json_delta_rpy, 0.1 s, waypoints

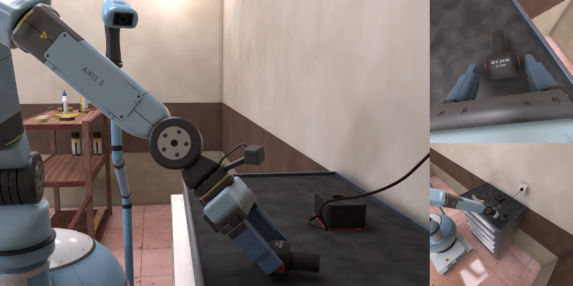R 640 547 37, 25 65 -72, 94 -35 0, 77. Camera 1245 386 318, -98 11 -18, 11 99 0

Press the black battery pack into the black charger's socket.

{"arm": {"position": {"x": 0.6, "y": 1.9, "z": -2.1}, "rotation": {"roll": -0.1, "pitch": 0.2, "yaw": -0.8}}}
